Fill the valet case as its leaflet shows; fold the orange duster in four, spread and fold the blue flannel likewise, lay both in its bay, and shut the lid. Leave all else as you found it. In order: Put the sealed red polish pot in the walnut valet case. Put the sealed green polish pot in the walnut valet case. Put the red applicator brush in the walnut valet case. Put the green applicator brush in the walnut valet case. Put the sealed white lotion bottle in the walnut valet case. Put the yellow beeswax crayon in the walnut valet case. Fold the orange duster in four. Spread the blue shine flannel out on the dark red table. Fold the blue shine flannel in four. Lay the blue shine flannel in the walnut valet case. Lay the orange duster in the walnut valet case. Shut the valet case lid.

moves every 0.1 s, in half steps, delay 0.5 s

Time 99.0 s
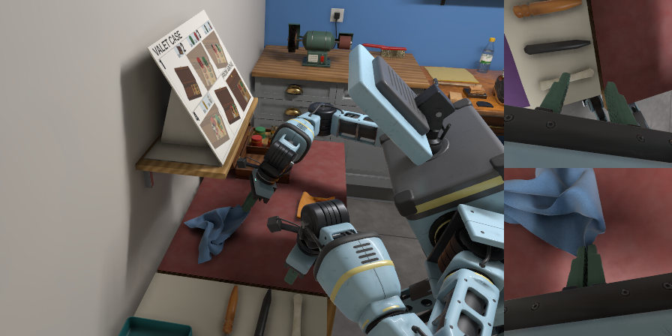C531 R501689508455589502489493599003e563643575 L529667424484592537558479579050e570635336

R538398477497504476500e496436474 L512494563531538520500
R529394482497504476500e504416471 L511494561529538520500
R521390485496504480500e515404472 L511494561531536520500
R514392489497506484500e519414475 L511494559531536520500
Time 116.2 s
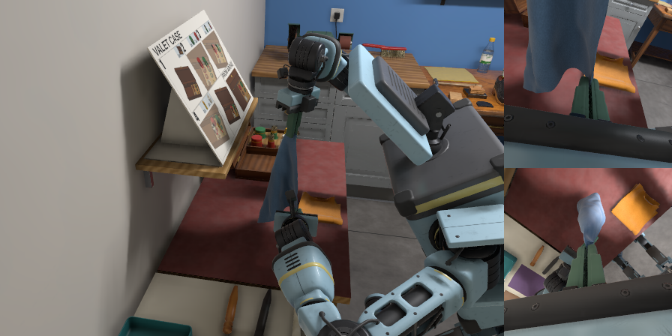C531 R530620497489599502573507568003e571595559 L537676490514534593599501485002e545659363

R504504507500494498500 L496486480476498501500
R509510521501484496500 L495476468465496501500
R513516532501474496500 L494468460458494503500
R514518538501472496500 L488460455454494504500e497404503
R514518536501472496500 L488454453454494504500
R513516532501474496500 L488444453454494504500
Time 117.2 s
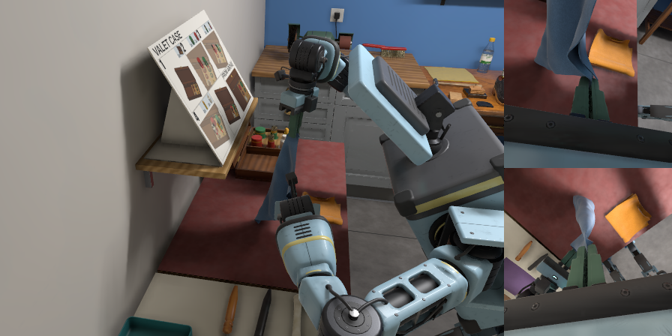C531 R532623503492600501561504579003e572599565 L536669481510562578599498489002e544640362

R513516532501474494500 L490422484454494504500e505414572
R513516534501472494500 L492424491454496504500e507420582
R514518536501472496500 L494430499456496503500e509428590
R508512527500480498500 L497444505462496502500
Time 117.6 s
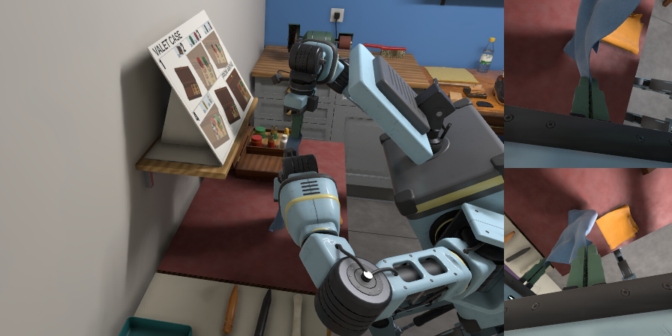C531 R535627511495600500542502591003e573604573 L532654470505587549600497494002e544617370

R504506511500490498500 L499460504472496502500
R502502502 L498480500486498501500
L500494498
hold
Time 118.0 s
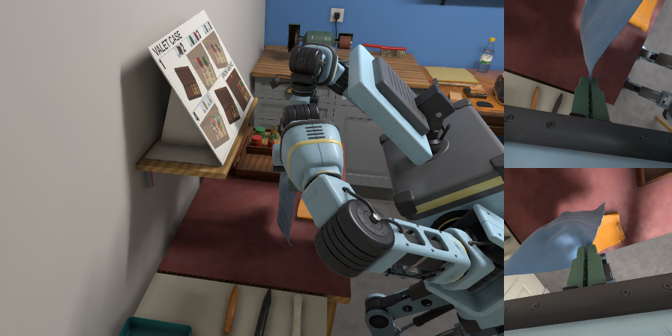C531 R538630517499600500525500597003e575607578 L531639467502598521600498499002e545604382

hold
hold
hold
hold
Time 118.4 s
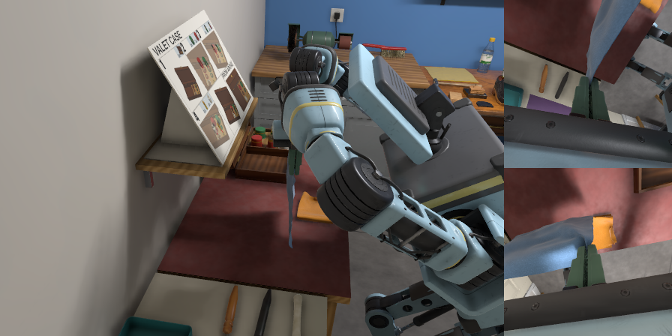C531 R539632521500600500516500599003e576609581 L530630468500600500600500501002e546595395

hold
hold
hold
hold
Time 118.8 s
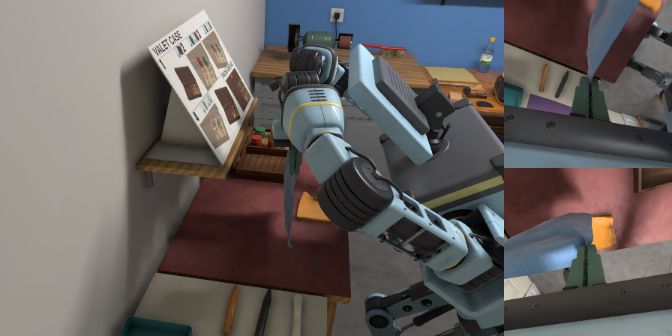C531 R539632521500600500516500599003e576609581 L530630468500600500600500501002e546595395

hold
hold
hold
hold
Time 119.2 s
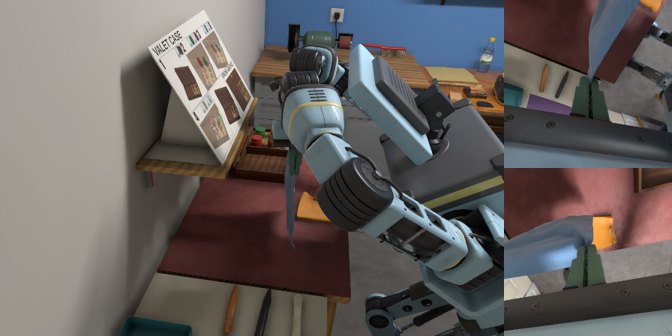C531 R539632521500600500516500599003e576609581 L530630468500600500600500501002e546595395

hold
hold
hold
hold
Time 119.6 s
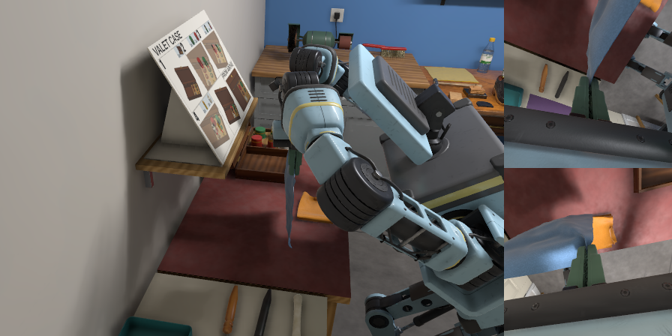C531 R539632521500600500516500599003e576609581 L530630468500600500600500501002e546595395

hold
hold
hold
hold
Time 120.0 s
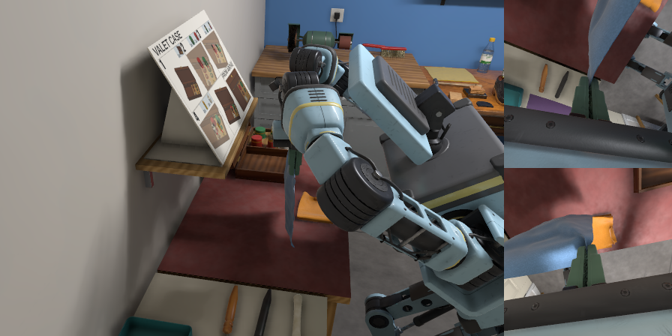C531 R539632521500600500516500599003e576609581 L530630468500600500600500501002e546595395

hold
hold
hold
R502504500
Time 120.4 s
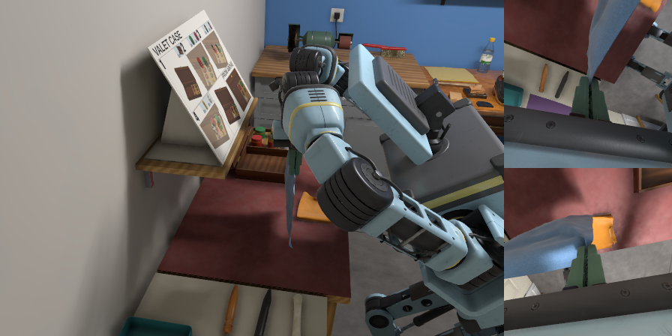C531 R539632521500600500516500599003e576609581 L530630468500600500600500501002e546595394

R510520500 L506504499
R518542500500498502500 L512514497
R515564503501500506500 L511538496499500506500
R499576504501500512500 L501560496501500514500e497514476
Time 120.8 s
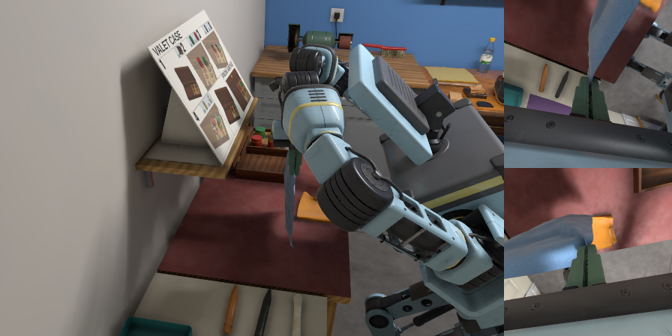C531 R539632521500600500516500599003e576609581 L530630468500600500600500501002e546595394

R473574508502500520500 L473570500502500520500e486530481
R451566511506500527500 L446570505505500525500e477542489
R439562511506500529500 L432570508506500529500e478540494
R439562511506498529500 L430568509505498532500
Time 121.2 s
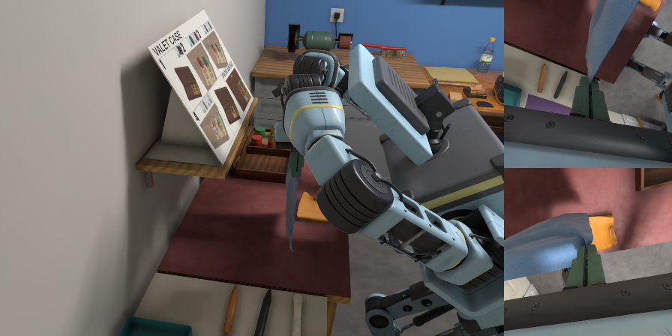C531 R541641521498600501516500599003e577613584 L532634467498600500600502501002e546597393

R441562513504498530500 L432566508505498534500
R441562513504500530500e503528512 L432568508505500534500
R439560513506500527500 L430568509505500532500
R439558511505500525500 L430566509504500528500
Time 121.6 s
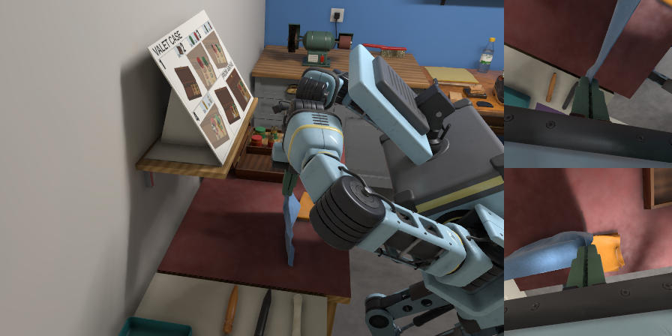C531 R532655522480598503516500599003e577620588 L523650468481598503598519501002e542604390

R439560511504500520500 L430566509504500520500e486532509
R439558511503500514500 L433564510503500512500
R437556512 L430564509
R437554513 L430564509501500504500
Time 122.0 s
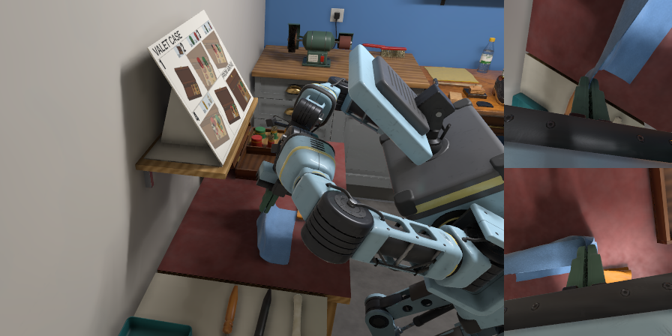C531 R521667524463593505516501599003e577625590 L510663470461592506592538503002e540609390

R437554513500500498500 L428562509500500502500
R437554512501500496500 L428560509500500498500
R435552514500500492500 L428560509498500492500
R435550514499500488500 L430558509497500488500e490540549
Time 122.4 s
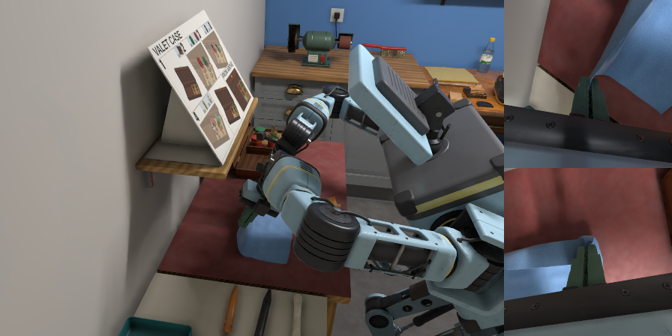C531 R508679526452587507516501599003e575633589 L496677472451587508587549503002e536616392

R447540511499500488500 L440546507497500486500
R463528508500500492500 L456534503497500486500
R481514506499500496500 L476518501
hold
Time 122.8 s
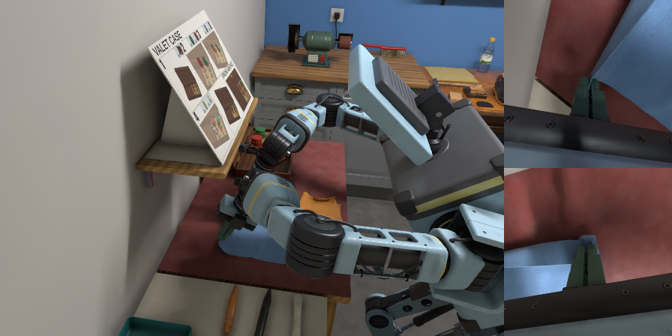C531 R495691528454588507516500599003e570639585 L481690475452588508588548503002e533627398

hold
hold
hold
hold
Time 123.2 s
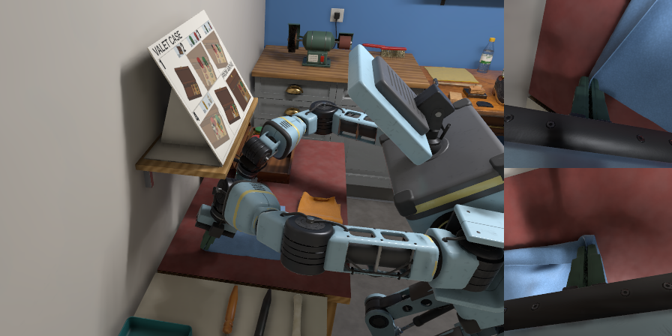C531 R485699529461592506515501599003e565643578 L470699476462592506592538502002e531636409

R500496502 L502482498500498510500
R504488501503500503500 L507466496503498522500
R516466499503500514500 L522448495504500528500
R532448497502500520500 L535438492504500530500
R546448494502500518500 L553438491502500518500e511448465
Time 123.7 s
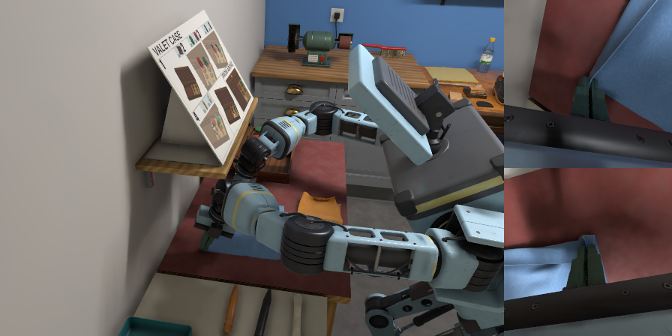C531 R485699530461592505515501599003e565643578 L469699477461592506592539502002e531636409

R554462493503500512500 L569448489
R561474491 L579460489497500495500
R567484490500500498500e521482522 L585474488497498488500
R569492489499500494500 L589486487497498486500
